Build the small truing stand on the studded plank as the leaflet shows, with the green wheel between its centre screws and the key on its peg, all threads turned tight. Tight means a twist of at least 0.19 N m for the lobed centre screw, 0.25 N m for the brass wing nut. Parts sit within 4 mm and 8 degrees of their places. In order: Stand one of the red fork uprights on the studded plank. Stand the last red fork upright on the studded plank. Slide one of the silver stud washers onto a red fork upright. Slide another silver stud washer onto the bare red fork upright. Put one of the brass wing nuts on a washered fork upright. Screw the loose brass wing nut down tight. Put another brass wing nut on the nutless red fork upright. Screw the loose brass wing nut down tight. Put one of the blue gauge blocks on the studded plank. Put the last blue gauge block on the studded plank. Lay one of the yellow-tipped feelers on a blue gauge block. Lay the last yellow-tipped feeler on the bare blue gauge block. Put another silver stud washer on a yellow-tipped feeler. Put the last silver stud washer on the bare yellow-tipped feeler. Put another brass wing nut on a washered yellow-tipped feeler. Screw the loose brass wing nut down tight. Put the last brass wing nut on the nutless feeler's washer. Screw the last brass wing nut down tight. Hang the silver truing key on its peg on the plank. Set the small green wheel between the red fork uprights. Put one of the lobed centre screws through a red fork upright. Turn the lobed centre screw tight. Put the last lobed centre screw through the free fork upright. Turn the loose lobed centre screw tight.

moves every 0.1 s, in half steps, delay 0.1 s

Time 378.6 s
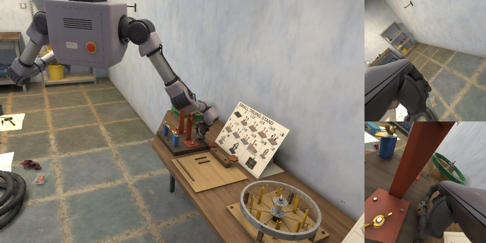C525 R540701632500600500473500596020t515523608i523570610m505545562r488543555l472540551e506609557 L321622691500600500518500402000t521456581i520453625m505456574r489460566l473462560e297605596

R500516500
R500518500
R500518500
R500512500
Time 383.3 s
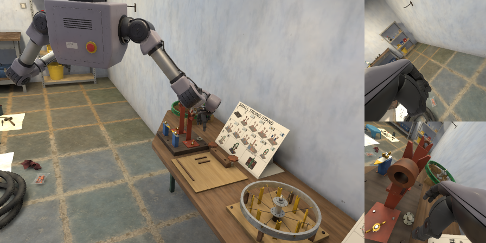C525 R541678632500600500473500596069t515504624i524587625m505589625r489540566l473537559e516599542 L322622691500600500518500402000t521456581i520453625m505456574r489460566l473462560e297605596

Rt500511500i499495500m500490500
Rt500504500i500495500m500495500
Rt500503500m500496500
Rt500499500i500499500m500499500
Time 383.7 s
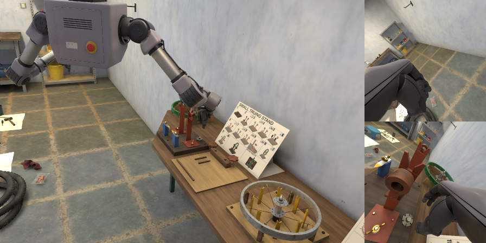C525 R540677632500600500473500596050t515514624i523579625m505579625r489540566l473537559e517599542 L322622691500600500518500402000t521456581i520453625m505456574r489460566l473462560e297605596

Rt500508499i500496500m500495499r500500499l500500499
Rt500502500i500499500m500499500r500500501l500501500 B505504500
Rt500506500i500497500m500497500r500501500 B514511500
Rt500498500i500501500m500502500r500500501l500500501 B526521500
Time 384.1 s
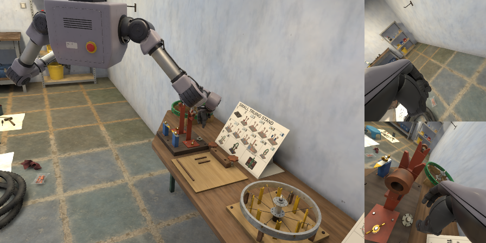C525 R540677634500600500473500596043t515518624i523576625m505575625r489540566l473538559e515599544 L321622692500600500518500402000t521456581i520453625m505456574r489460566l473462560e296605598

Rm500501500 B536528500
B544534500
B550539500
B551541500
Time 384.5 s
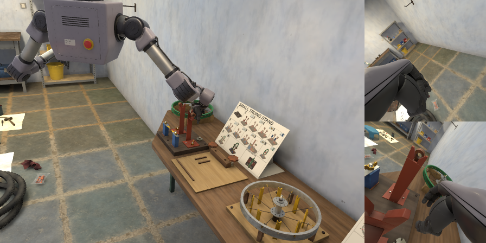C525 R530677654500600500473500596045t515517624i523577625m505576625r489540566l473538560e506599563 L311622712500600501518500402000t521456581i520453625m505456574r489460566l473462560e286605617

B552542500
R500500500 B551540500
B547536500
B540531500
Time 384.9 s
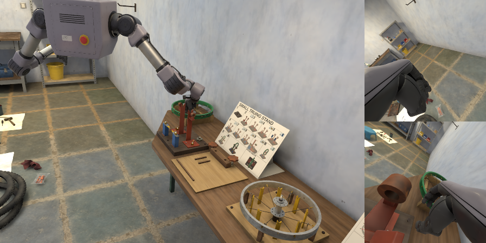C525 R519677675500600500473500596045t515517624i523577625m505576625r489540566l473538560e497599582 L300622733500600500518500402000t521456581i520453625m505456574r489460566l473462560e277605635

B530524500
L501502497 B519515500
B509507500
hold
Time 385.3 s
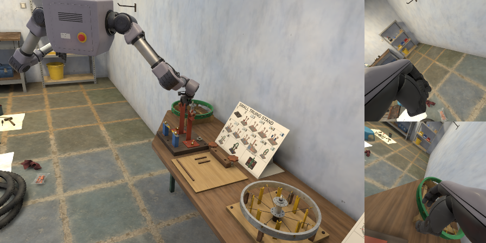C525 R512677688500600500473500596045t515517624i523577625m505576625r489540566l473538560e489599598 L294622747500600500518500402000t521456581i520453625m505456574r489460566l473462560e269605651

hold
hold
hold
hold
hold
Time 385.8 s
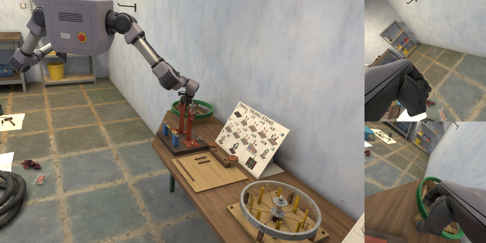C525 R513677688500600500473500596045t515517624i523577625m505576625r489540566l473538560e489599597 L294622746500600500518500402000t521456581i520453625m505456574r489460566l473462560e269605651

R491504515507522501500
R485510529512544501500
R476514533516554501500
R475512536517556499500
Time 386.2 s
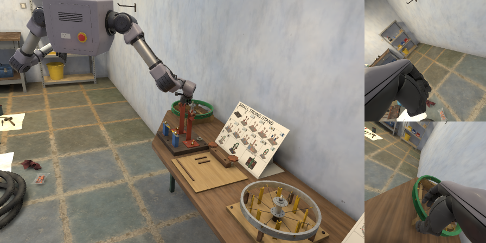C525 R510679693500600506496494600045t515516624i523577625m505576625r489540566l473538560e482604596 L294622746500600500518500402000t521456581i520453625m505456574r489460566l473462560e269605651

R477512537517558499500
R475512538518558496500
R476512539517558494500
R474512538516556493500
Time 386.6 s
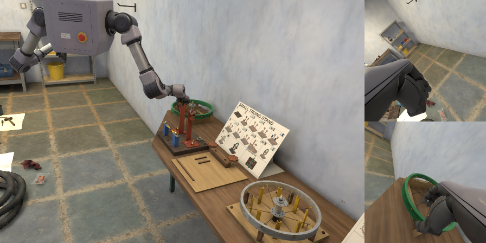C525 R506681700506598517535482592045t515516624i523577625m505576625r489540566l473538560e464615598 L294622746500600500518500402000t521456581i520453625m505456574r489460566l473462560e269605651

R474510540515556489500
R472512539515556489500
R471514542514558487500
R474512538512554488500
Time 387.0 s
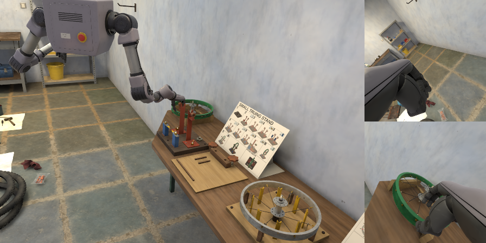C525 R502683708520596521566471569045t515516624i523577625m505576625r489540566l473538560e448622608 L294622746500600500518500402000t521456581i520453625m505456574r489460566l473462560e269605651

R482504528509534491500
hold
hold
hold
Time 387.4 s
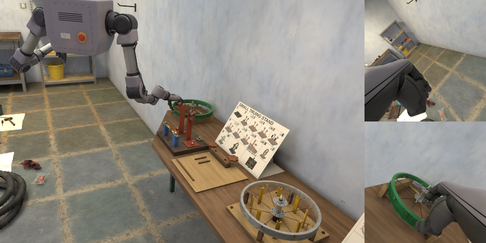C525 R500684712527594521575466557045t515516624i523577625m505576625r489540566l473538560e443623614 L294622746500600500518500402000t521456581i520453625m505456574r489460566l473462560e269605651

R504520494500496500500
R508538490500494500500
R508546490500494500500
R503538497
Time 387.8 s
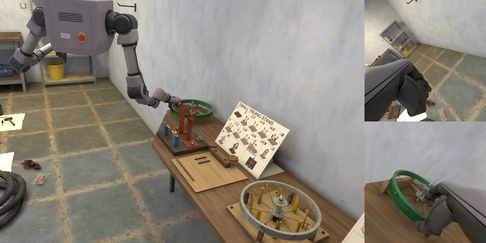C525 R501690710526594522573466560045t515516624i523577625m505576625r489540566l473538560e446623614 L294622746500600500518500402000t521456581i520453625m505456574r489460566l473462560e269605651

R500534500
R500534500
R500528500
R500518500
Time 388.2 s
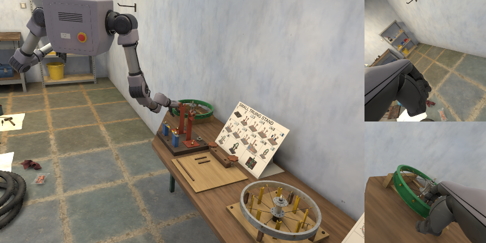C525 R501696710526594522572466560045t515516624i523577625m505576625r489540566l473538560e447622617 L294622746500600500518500402000t521456581i520453625m505456574r489460566l473462560e269605651

hold
hold
hold
Rt500503500i500497500m500497500
Rt500507500i499493500m500494500
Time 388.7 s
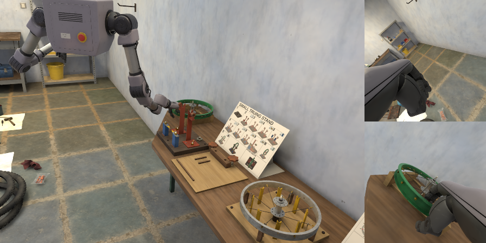C525 R501698710526594522572466560044t515517624i523576625m505576625r489540566l473538560e447622618 L294622746500600500518500402000t521456581i520453625m505456574r489460566l473462560e269605651

Rt500510500i499490500m500491500
Rt500511500i499489500m500489500
Rt500510500i499489500m500489500
Rt500509500m500489500
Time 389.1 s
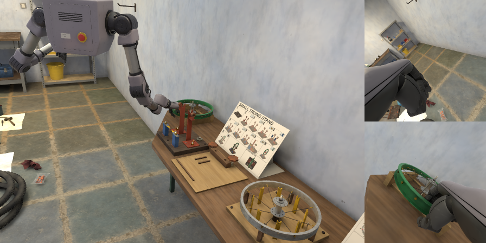C525 R501698710526594522572466560020t515529624i522563625m505564625r489540566l473538560e447622618 L294622746500600500518500402000t521456581i520453625m505456574r489460566l473462560e269605651

Rt500508500i500495500m500495500
Rt500502500i500496500m500496500
Rt500503500
Rt500502499i500498499m500498499r500500499l500500499
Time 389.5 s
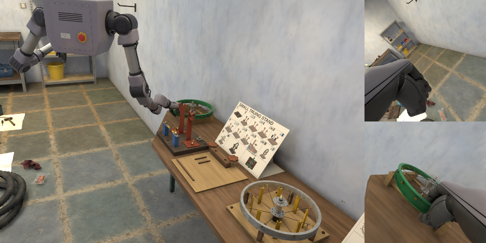C525 R501698710526594522572466560008t515534624i521558626m505558626r489540566l473538560e447622618 L294622746500600500518500402000t521456581i520453625m505456574r489460566l473462560e269605651

Rt501507498i500497498m500496498r500500497l500500498
Rt501512496i500494498m500494497l500500497
Rr500500497
Rt501511496i499494498m500493497r500500497l500500498
Ri499493498l500500498
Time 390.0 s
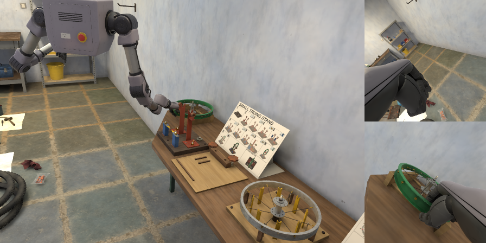C525 R501698710526594522572466560005t515537623i521556625m505557625r489540562l473538556e447622618 L294622746500600500518500402000t521456581i520453625m505456574r489460566l473462560e269605651

Rt501511496m500493497r500500497l500500498
Rr500500497l500500498
hold
R500498500r500501497l500501498
R500494500498500501500
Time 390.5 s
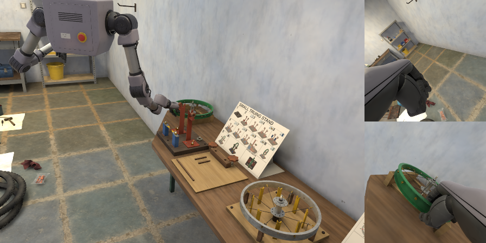C525 R501698710526594522572466560005t515536623i521556625m505557625r489540559l473538554e447622618 L294622746500600500518500402000t521456581i520453625m505456574r489460566l473462560e269605651

R499492498
R497486499498500501500i500495498r500501499l500501498
R499482498498500501500
R500476500497500503500
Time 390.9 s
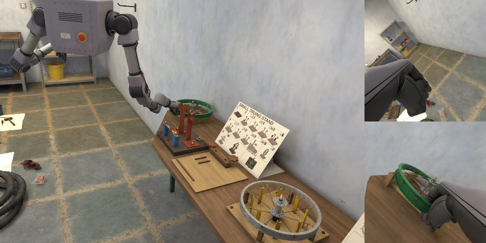C525 R501695710526594521572467560005t515537623i521556625m505557625r488542556l472539552e446622616 L294622746500600500518500402000t521456581i520453625m505456574r489460566l473462560e269605651

R500468500495500504500
R498460501495500504500
R497458499495500504500
R497454499494502507500
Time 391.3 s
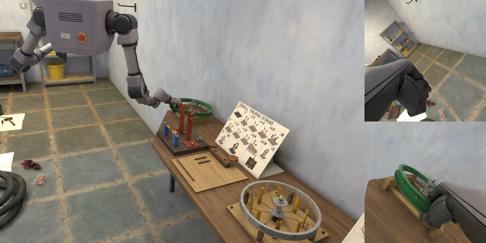C525 R500688710522596519573471561004t515537623i521556625m505556625r488542556l472539551e445623614 L294622746500600500518500402000t521456581i520453625m505456574r489460566l473462560e269605651

R500448500494502507500
R498444501494500507500
R500444500494500505500
R501442502494500505500
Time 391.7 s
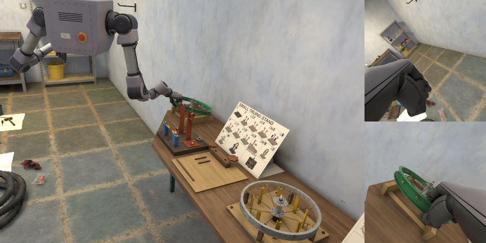C525 R500678709517597515575477562003t515537623i521556625m505555624r488542556l472539551e445623612 L294622746500600500518500402000t521456581i520453625m505456574r489460566l473462560e269605651

R503440503493500508500
R503442503493500508500i500494498m500497499r500501500l500501499
R504440505494500507500
R504440505494500507500
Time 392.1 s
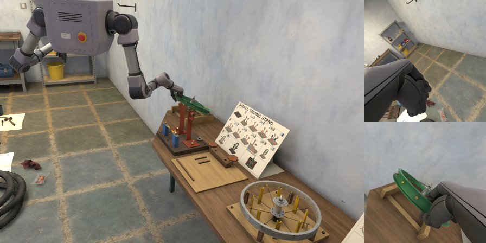C525 R500666710512599510577485563002t515537623i521556625m505552623r488543556l472540550e448622612 L294622746500600500518500402000t521456581i520453625m505456574r489460566l473462560e269605651

R507442506494498507500t501511497m500500501
R508442507494498505500t501510497m500499499
R508442507494500505500
R508440507494500507500
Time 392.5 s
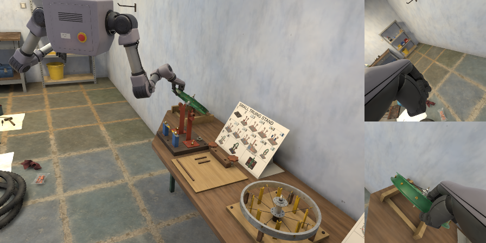C525 R501656710507600506577491563002t515537623i521557625m505551623r488543556l472540550e452621614 L294622746500600500518500402000t521456581i520453625m505456574r489460566l473462560e269605651

R509442509494500507500
R511444510495498504500
R512444512497500503500
R515444513497500503500
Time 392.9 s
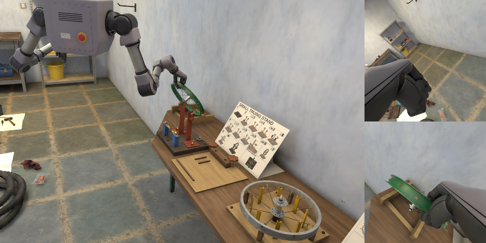C525 R503644712502600501577497564001t515538623i521558625m505551622r488543556l472540550e460619620 L294622746500600500518500402000t521456581i520453625m505456574r489460566l473462560e269605651

R516444515
R517446514499500503500
R519446513
R521446517i499492497m500497499
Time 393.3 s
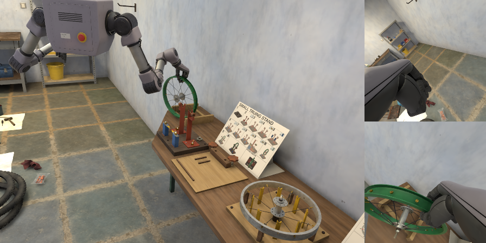C525 R506633715500600500577500564000t514539622i521557625m505552623r488543556l472540550e466616626 L294622746500600500518500402000t521456581i520453625m505456574r489460566l473462560e269605651

R522448519
R522452519
R523454520
R523458520
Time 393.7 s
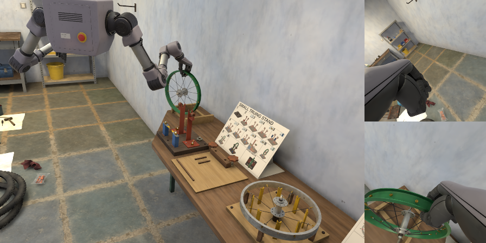C525 R510625718500600500577500564000t514539622i521556624m505551623r488543556l472540550e470613630 L294622746500600500518500402000t521456581i520453625m505456574r489460566l473462560e269605651

R524462518
R521468517
R520470515
R517474514
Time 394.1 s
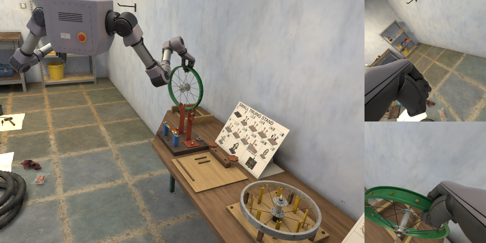C525 R514618721500600500577500564000t515539623i521556624m505550622r488543556l472540550e474610636 L294622746500600500518500402000t521456581i520453625m505456574r489460566l473462560e269605651

R514480511
R509484509
R508488507
R507490506t502507498i500494498m500498498
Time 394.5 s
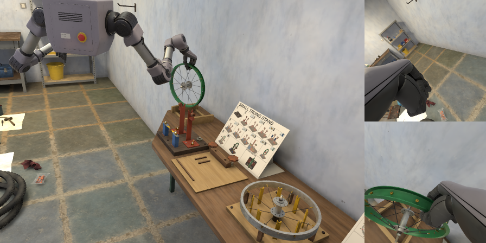C525 R517615724500600500577500564000t515539623i521555624m505551622r488543556l472540550e476607640 L294622746500600500518500402000t521456581i520453625m505456574r489460566l473462560e269605651

hold
hold
hold
B497498500
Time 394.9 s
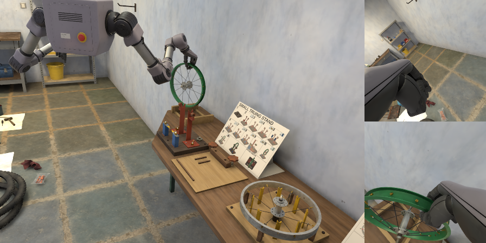C525 R518615724500600500577500564000t515539623i521556624m505550621r488543556l472540550e477607641 L294622746500600500518500402000t521456581i520453625m505456574r489460566l473462560e269605651

B490494500
R502496499 B480489500
B469483500
B459478500
